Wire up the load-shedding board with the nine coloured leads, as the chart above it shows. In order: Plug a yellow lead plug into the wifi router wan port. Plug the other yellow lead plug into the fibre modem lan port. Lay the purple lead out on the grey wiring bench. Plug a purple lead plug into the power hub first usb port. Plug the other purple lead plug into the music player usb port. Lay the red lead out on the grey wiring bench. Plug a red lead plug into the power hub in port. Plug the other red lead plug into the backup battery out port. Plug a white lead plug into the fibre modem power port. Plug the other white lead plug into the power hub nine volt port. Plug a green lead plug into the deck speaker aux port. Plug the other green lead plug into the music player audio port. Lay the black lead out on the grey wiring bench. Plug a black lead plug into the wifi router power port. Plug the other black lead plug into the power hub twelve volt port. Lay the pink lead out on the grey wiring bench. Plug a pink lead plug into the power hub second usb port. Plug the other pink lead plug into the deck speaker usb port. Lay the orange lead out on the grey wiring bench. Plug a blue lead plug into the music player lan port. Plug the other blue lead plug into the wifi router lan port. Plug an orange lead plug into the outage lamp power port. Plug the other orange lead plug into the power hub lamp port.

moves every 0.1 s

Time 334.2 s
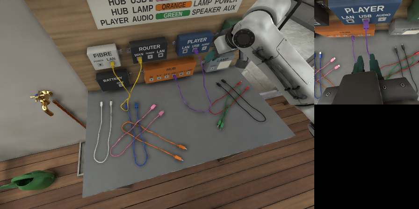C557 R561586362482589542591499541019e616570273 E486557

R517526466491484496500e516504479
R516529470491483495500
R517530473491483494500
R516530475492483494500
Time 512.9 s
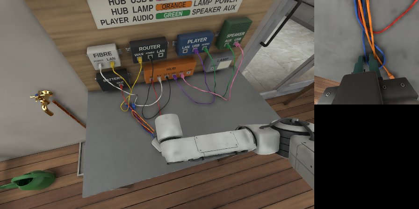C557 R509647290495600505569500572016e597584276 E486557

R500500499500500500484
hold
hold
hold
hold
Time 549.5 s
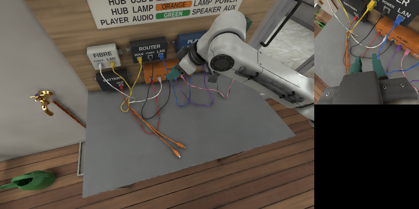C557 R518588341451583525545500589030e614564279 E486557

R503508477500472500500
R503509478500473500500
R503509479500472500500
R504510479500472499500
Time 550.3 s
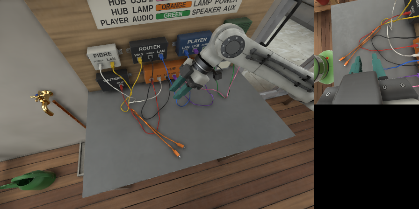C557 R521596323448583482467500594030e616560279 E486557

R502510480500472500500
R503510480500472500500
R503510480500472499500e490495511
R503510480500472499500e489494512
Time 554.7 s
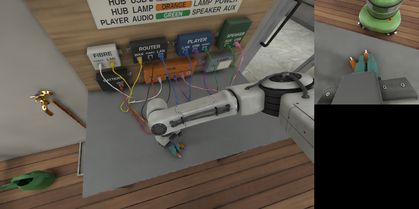C557 R526644281536584459425500434011e584561298 E486557

R513464515500512500500
R519468521500521500500
R523475525500526500500
R523481525499526500500
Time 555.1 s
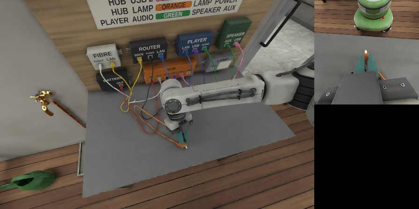C557 R533630290524584452410500456011e597552296 E486557

R523486525499526500500
R523489525500526500500e529492485
R522492524500527499500e527492485
R521493523500527499500e524494485
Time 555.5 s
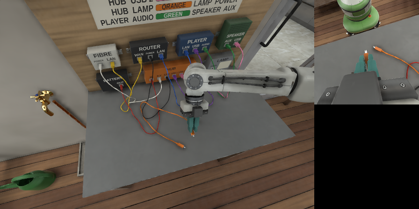C557 R543625300504584445400500493011e610549289 E486557

R520494522500526500500
R520495522500526500500
R519497521500526500500
R519497521500526500500
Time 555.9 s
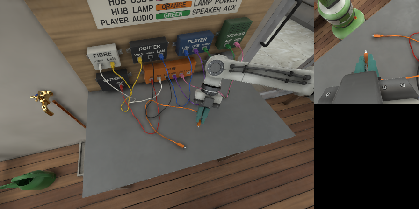C557 R551623309483584448405500531011e619549282 E486557

R519498521500526500500e518500482
R519498521500526500500e517498483
R519498520500526500500e516500482
R519498520500527500500e515501482
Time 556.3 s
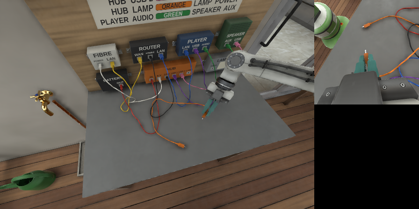C557 R558622317467583456420500560011e626549275 E486557

R518499520500527500500e514501482
R518499520501526500500e513502482
R517499520501526500500e512502483
R517499520500526500500e511502483
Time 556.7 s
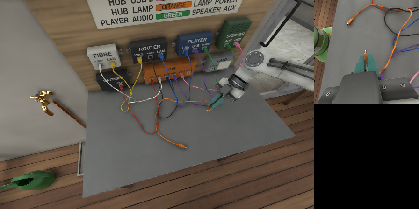C557 R567622326451584474453500588011e632550267 E486557

R518499521500526500500e510502484
R518499521500527500500e509502485
R518499520500527500500e509501484
R517499520501526500500e508501486
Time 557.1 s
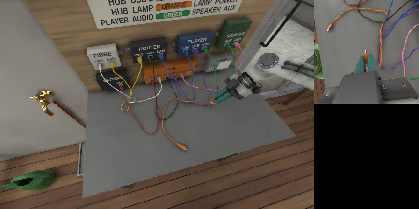C557 R573621334446583492486501599011e636550261 E486557

R517500521501526500500e507501487
R517500522500526500500e506500489
R517499523500526500500e505499490
R518499523501527500500e504500493
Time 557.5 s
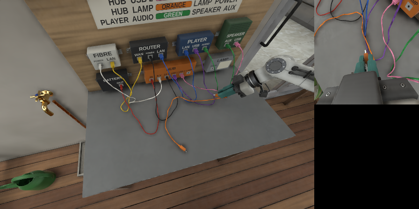C557 R582621344447583515528501596011e638550256 E486557

R518499524501527500500e503500494
R517499525501526500500e501500498
R517499526500526500500
R517499527500527500500
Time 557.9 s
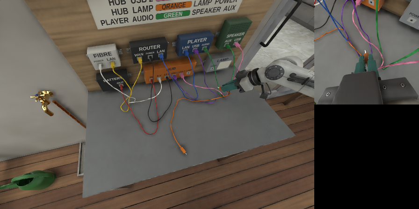C557 R588621354455583532558500581011e639550255 E486557

R516499529500527500500
R515499531501527500500
R514499535501527500500
R511499538501526500500e484510522
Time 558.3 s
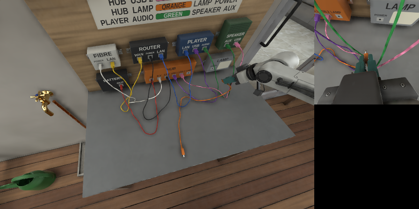C557 R595621366470583547585500553011e635554259 E486557

R503500544500522500500
R496502547500518499500
R491510546500511499500
R490517541
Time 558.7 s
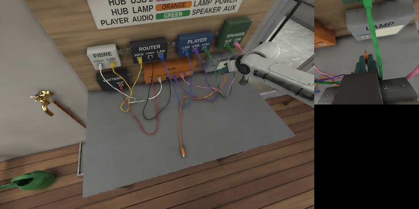C557 R596622385485583553597500526011e624557273 E486557

R493522529e471505527
R496522516
R499514506
hold
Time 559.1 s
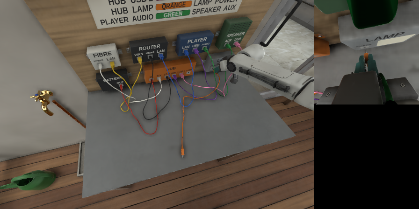C557 R593630395487583554597500524011e614559281 E486557

R500500500
hold
hold
R499499503501500500500
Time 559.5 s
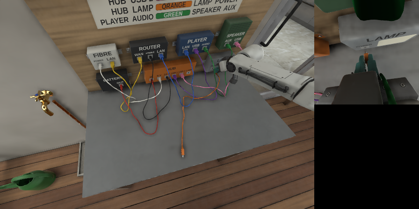C557 R593630395487583554597500524011e614559282 E486557

R498499506
R498500507
R498500506
R498499506
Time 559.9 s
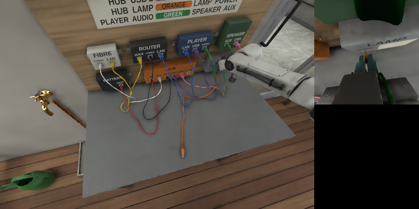C557 R593630398487583555597500524011e612559284 E486557

R498499507
R498499508
R497499510
R497500511
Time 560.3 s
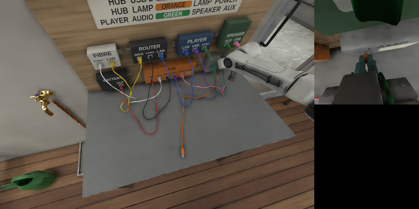C557 R592630400487584553597500524011e610559286 E486557

R497500511
hold
hold
hold
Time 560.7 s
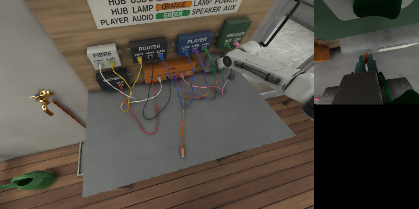C557 R592630400487584552597500524011e608558287 E486557

R499499504
R500499500
R500499499
hold
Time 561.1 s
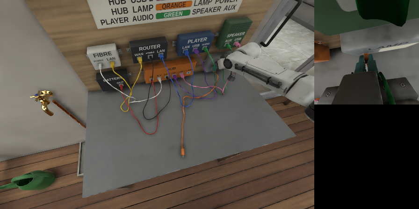C557 R592630399487583554597499524011e610559285 E486557

hold
R500499500501500501515
hold
hold
R500499500500500500500
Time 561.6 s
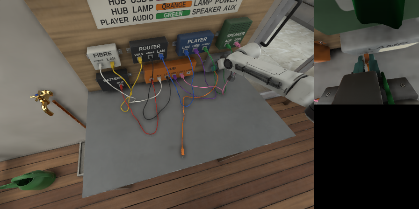C557 R592630400486582555597500524021e610560285 E486557

hold
hold
hold
hold
R503488489e516493490
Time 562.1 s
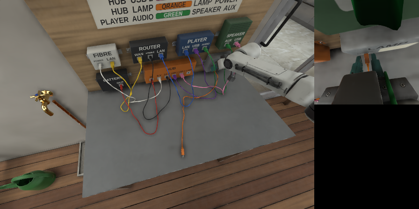C557 R592630399486582555597500524026e610560285 E486557

R506476477500499500503
R510469465500496500500
R509473457500491500500
R507479452500483500500e540483461
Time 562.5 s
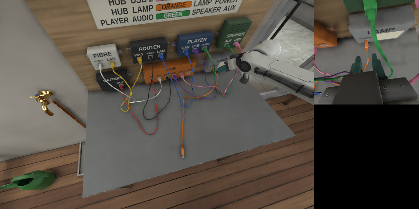C557 R595620386484582554596500529029e625556272 E486557

R502485450499476500500e534480465
R493491452499473500500e526482470
R486496455499472501500
R481498459499471501500
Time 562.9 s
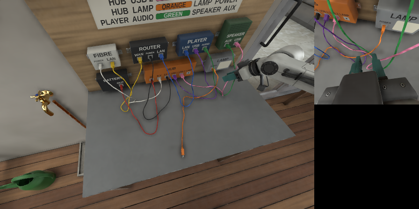C557 R592616365464583543576500565029e637549260 E486557

R480499462499471500500
R479499464500472500500
R479499466500472500500
R478499467499472500500e501496500
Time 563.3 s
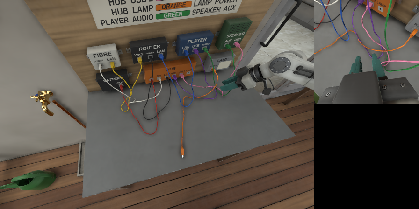C557 R585616352451583528549499587029e639548255 E486557

R479500469499472500500e499496504
R479500469499472500500e498498505
R478500470500472500500e496501508
R478500471500472500500e495500510
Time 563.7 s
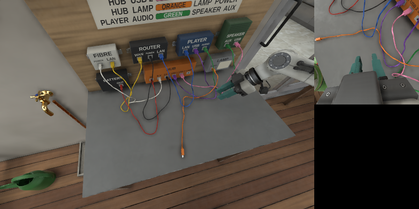C557 R576616339445583506511500599029e638547257 E486557

R479501471499472500500e494500511
R479501471499472500500e493499513
R478501471500473500500e493499513
R478501472500473500500e492499514
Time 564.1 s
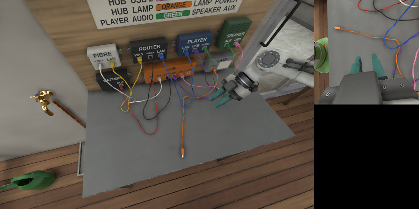C557 R567616327447583484471500596029e636547262 E486557

R478501471500473500500e491499515
R478502471500473499500e490499516
R478502470500473499500e488499518
R477503470500473500500e487500518
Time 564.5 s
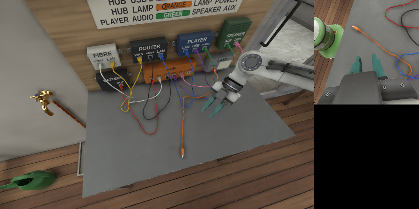C557 R556617313460584463432500574029e632547268 E486557

R476503469500473500500e485500519
R476504468500473500500e483502520
R475505467500473500500e481503521
R473508465500473500500e479506521
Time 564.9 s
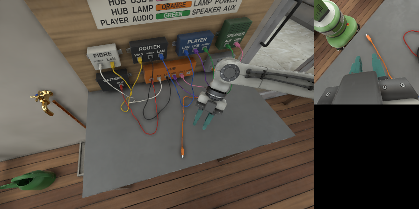C557 R547619301475584452411500546029e625547276 E486557

R472510464500473500500e476507522
R473514464500474500500e473509522
R475518467500477500500
R481521475500484500500
